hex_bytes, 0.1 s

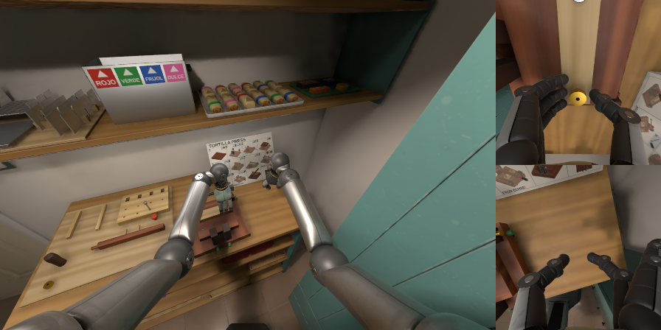R 131 638 560, 4 95 30, 99 -8 14, 27, tips 0 -23 145, 23 101 130, 0 22 147, -23 101 131. L -118 702 493, 0 100 2, -32 -2 95, 34, tips 0 26 145, 23 -24 146, 0 -25 147, -23 -25 147. Base. Head 0 41. Camera 811, 0 66 75, 100 0 0

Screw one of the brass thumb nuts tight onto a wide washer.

800800800800800800C8D8008008008008008008008008008008008007FC7ED80080B800556BC4800800800800800800800800800800800800800800800800800
